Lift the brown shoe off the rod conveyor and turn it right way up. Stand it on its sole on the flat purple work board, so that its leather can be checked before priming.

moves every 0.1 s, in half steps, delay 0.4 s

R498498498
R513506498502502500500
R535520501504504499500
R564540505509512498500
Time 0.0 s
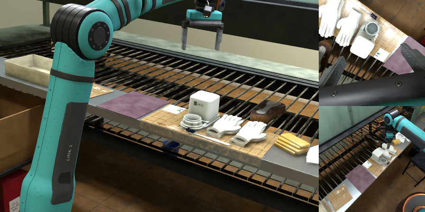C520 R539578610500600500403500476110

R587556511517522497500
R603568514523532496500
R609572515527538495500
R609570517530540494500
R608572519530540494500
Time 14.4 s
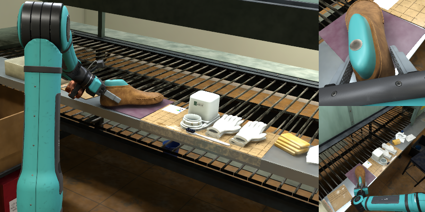C520 R466644653580556523532494405070

hold
R496496497
R481482494
R464464489
R440436482
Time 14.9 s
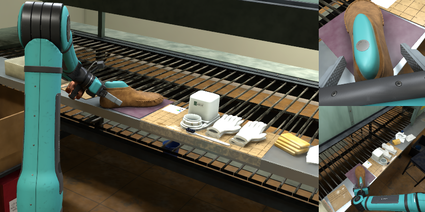C520 R466645653579557522531494405109

R425414477
R417398475
R419394478
R431402480
R444418485
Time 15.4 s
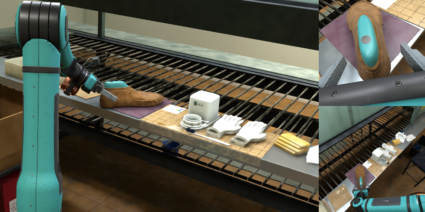C520 R460639651579557522531493405109

R465446489
hold
hold
R498496498
hold
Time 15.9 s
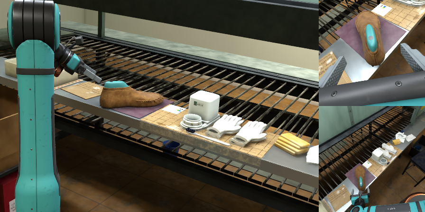C520 R446621647579557522531493405109

hold
hold
hold
hold
hold
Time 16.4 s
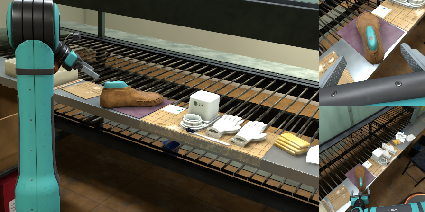C520 R444618647579557522531493405109

hold
hold
hold
hold
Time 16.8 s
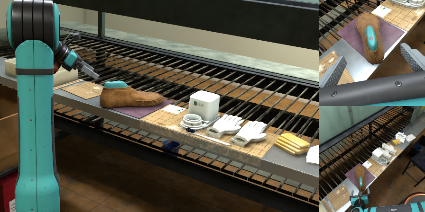C520 R444618647579557522531493405109

hold
hold
hold
hold
hold
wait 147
done
